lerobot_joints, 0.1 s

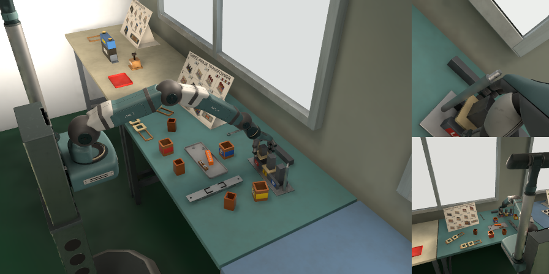R joints 12 66 61 15 -7, 788 -148 920, -1 -7 -100, 99 -12 0, 54, tips 15 12 124, 24 81 125, 7 82 126. Torso joints 726. Base. Camera -96 -1201 1994, 39 71 -59, 87 -49 -1
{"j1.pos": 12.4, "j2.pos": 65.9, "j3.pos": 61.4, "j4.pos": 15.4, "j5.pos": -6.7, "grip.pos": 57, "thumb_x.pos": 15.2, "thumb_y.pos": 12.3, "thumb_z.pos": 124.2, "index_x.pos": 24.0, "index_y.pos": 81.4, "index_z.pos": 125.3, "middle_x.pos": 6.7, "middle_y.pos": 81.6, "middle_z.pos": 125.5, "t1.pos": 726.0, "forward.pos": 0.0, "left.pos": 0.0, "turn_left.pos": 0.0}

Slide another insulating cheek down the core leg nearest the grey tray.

{"j1.pos": 12.4, "j2.pos": 68.1, "j3.pos": 60.5, "j4.pos": 14.0, "j5.pos": -6.7, "grip.pos": 41, "thumb_x.pos": 15.3, "thumb_y.pos": 19.2, "thumb_z.pos": 123.6, "index_x.pos": 23.8, "index_y.pos": 77.8, "index_z.pos": 125.2, "middle_x.pos": 6.6, "middle_y.pos": 78.2, "middle_z.pos": 125.1, "t1.pos": 726.0, "forward.pos": 0.0, "left.pos": 0.0, "turn_left.pos": 0.0}
